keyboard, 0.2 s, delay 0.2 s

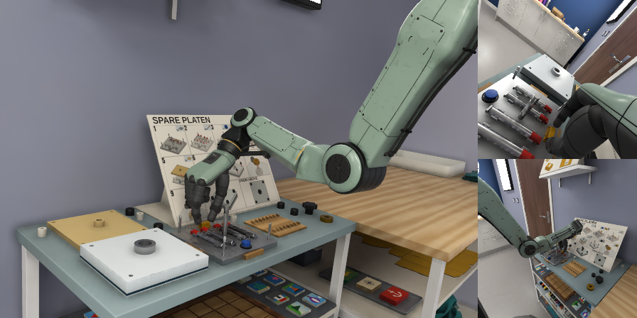R -52 335 949, -4 100 -3, -72 -5 -69, 10, tips 20 36 149, 21 77 150, 8 53 79, -13 50 71. Base. Camera 377, 2 19 98, 100 -9 0

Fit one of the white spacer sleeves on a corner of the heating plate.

> a31 r14 s7 i2 e4 l1 z2 middle 0 0 1 ring 0 0 4
